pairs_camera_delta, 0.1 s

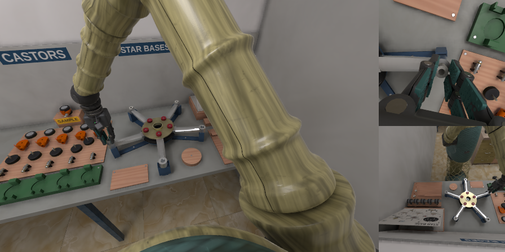R -372 55 702, 0 75 66, -97 16 -18, 21. Base. Head -24 42. Camera 625, 0 -75 -66

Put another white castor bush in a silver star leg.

position x=+1 y=+4 z=+4 rotation rx=-0.2 ry=+0.1 rz=-0.1 grip=-9 | base forward=+0 left=+0 turn_left=+0.0 | head pan=+0.1 tilt=+0.0
